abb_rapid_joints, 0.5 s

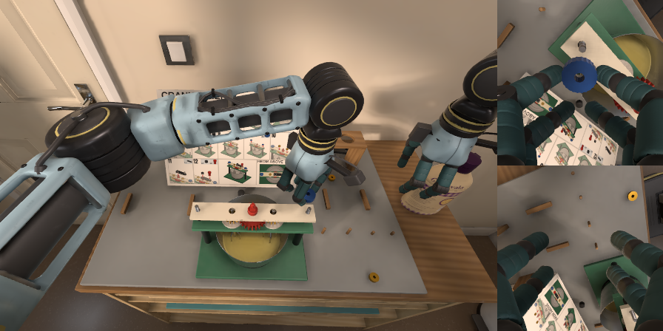R joints 94 77 -85 115 94 -97 -122, 418 -335 1121, 0 0 -100, -94 34 0, 53, tips 18 -35 131, 19 34 131, -19 34 131, -19 -34 131. L joints 86 -4 -82 81 85 -98 38, 404 -109 1098, 0 0 -100, -70 72 0, 25, tips 19 20 131, 19 -21 131, -19 -13 129, -19 12 129. Torso joints 805. Base. Head 0 50. Camera 131 -2 1500, 64 0 -77, 0 -100 0
T_ROB_R: MoveAbsJ [93.9,76.7,-85.2,114.6,94.1,-97.5,-122.2], vmax, fine, tool0;
T_ROB_R: g_MoveTo 52.8;
T_ROB_R: Set_thumb [18.3,-34.8,130.5];
T_ROB_R: Set_index [18.6,34.2,130.6];
T_ROB_R: Set_middle [-18.6,34.1,130.6];
T_ROB_R: Set_ring [-18.6,-34.4,130.8];
T_ROB_L: MoveAbsJ [86.4,-4.0,-81.5,80.8,84.7,-98.1,38.2], vmax, fine, tool0;
T_ROB_L: g_MoveTo 24.6;
T_ROB_L: Set_thumb [18.9,19.9,131.3];
T_ROB_L: Set_index [18.6,-20.9,131.3];
T_ROB_L: Set_middle [-18.6,-12.9,128.7];
T_ROB_L: Set_ring [-18.6,12.5,128.9];
Set_torso [804.5];
Set_base [0.0,0.0,0.0];
Set_head [0.1,50.0];

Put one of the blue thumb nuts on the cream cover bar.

T_ROB_R: g_MoveTo 53.5;
T_ROB_R: Set_thumb [18.3,-35.0,130.6];
T_ROB_R: Set_index [18.6,35.3,130.6];
T_ROB_R: Set_middle [-18.6,34.9,130.6];
T_ROB_R: Set_ring [-18.6,-35.0,130.8];
T_ROB_L: MoveAbsJ [85.1,-4.1,-82.0,81.7,84.2,-96.9,39.2], vmax, fine, tool0;
T_ROB_L: g_MoveTo 9.4;
T_ROB_L: Set_thumb [18.9,14.3,129.9];
T_ROB_L: Set_index [18.6,-11.8,128.9];
T_ROB_L: Set_middle [-18.6,-13.1,128.8];
T_ROB_L: Set_ring [-18.6,12.8,129.1];
Set_base [-0.1,0.0,0.0];
